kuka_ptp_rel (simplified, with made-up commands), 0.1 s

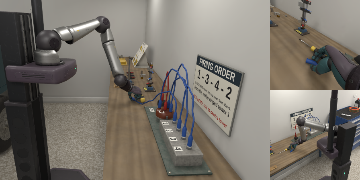R joints -52 75 -26 101 -26 -52 61, 478 335 818, -5 39 -92, 86 48 16, 19, tips 15 30 125, 24 64 125, 6 64 125, -10 40 66, -21 39 60. Torso joints 799. Base. Camera 525 -989 1329, -3 95 -32, 100 5 5

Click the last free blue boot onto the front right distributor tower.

GRIP(10.1)
SET_thumb({thumb_x 0.3, thumb_y 1.5, thumb_z -0.1})
SET_index({index_x 0.0, index_y -1.2, index_z 0.0})
SET_middle({middle_x 0.0, middle_y -1.2, middle_z 0.0})
